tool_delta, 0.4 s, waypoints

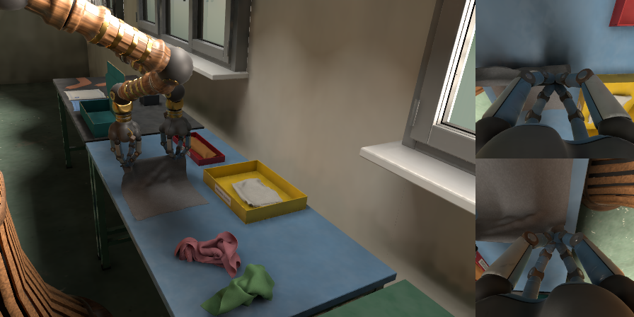R -406 679 1462, 1 100 5, -96 0 26, 8, tips 0 -13 180, 9 -1 179, 0 15 179, -11 3 180. L -224 683 1560, 1 100 5, 28 -6 96, 8, tips 0 15 176, 14 1 177, -1 -13 176, -12 -1 175. Base. Camera 808, 2 40 92, 100 -6 0

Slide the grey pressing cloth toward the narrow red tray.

R452550568492497500492t500511494i489501494m500488493r514497492 L550547567498507500492t500498499i494499497m500505497r505501498 B500500500
